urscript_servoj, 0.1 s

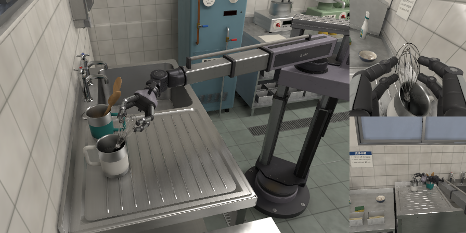R joints 34 169 195 81 -46 -23, 988 -427 220, 97 20 -11, 23 -84 49, 35, tips 19 -24 146, 18 26 146, -18 26 146, -18 -27 146. Torso joints 813. Camera 1510 76 736, -69 -44 -57, -53 85 -1
servoj([0.5986, 0.169, 0.195, 1.4163, -0.8053, -0.4033])
rq_move(185)
set_thumb([0.019, -0.024, 0.146])
set_index([0.018, 0.026, 0.146])
set_middle([-0.018, 0.026, 0.146])
set_ring([-0.018, -0.027, 0.146])
set_torso([0.813])

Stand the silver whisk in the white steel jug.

servoj([0.5988, 0.170, 0.196, 1.4163, -0.8059, -0.4012])
rq_move(210)
set_thumb([0.019, -0.025, 0.146])
